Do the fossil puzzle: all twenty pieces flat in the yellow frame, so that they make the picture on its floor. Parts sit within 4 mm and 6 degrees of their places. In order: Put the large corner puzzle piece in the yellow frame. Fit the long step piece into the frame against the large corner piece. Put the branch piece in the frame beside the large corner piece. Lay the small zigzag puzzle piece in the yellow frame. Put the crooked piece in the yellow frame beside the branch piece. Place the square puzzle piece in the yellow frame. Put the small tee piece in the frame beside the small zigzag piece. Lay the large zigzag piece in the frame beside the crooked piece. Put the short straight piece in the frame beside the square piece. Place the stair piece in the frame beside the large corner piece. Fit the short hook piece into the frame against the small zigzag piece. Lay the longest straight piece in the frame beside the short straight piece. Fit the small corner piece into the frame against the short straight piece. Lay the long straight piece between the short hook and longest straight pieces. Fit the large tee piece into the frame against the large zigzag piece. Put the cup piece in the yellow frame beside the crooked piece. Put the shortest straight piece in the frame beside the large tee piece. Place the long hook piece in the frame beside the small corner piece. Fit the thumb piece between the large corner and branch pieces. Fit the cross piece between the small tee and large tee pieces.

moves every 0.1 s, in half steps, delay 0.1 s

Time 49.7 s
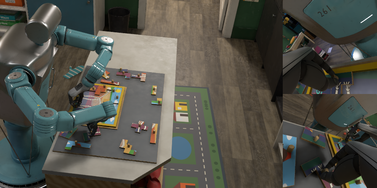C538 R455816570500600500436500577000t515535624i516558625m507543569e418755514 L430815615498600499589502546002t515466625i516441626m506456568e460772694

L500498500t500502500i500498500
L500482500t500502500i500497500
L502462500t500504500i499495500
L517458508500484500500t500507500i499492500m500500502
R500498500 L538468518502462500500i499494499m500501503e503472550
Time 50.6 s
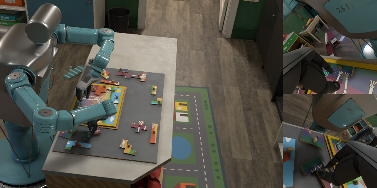C538 R455811570500600500436500577000t515535624i516558625m507543569e417752514 L444807622498600500557501582012t515473624i515433625m506457572e459764714

R484456580500512500500 L589500544502412500500e477478577
R476478607500516500500 L589500544502412500500e478478562
R474494621500518500500 L588500542500412500500e479480550
R472500625502520502500 L590500541500412500500
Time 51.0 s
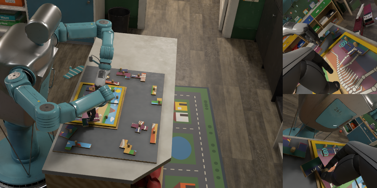C538 R451804588500600499444501583000t515535624i516558625m507543569e423748519 L463807631499600500496500600013t515473624i515433625m506456574e454760728

R472500627502520502500e551484553 L590498541502412500500
R472502627502520500500e555480565 L589500544502410500500
R474500625502520498500e554474575 L589500544502410500500
R474500623502520500500e550470581 L588500542502410498500
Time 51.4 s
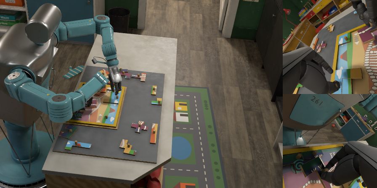C538 R446804615500600499456501590000t515535624i516558625m507543569e434744532 L482807640498600500436499577013t515473624i515433625m506456574e453758731

R475502613502518500500e545472586 L590502541502410498500
R480506600502516500500e536476581 L590502541502412500500
R485518576502512500500e527486568 L588500542502412500500
R491532549502508500500e519498548 L588500542502410498500
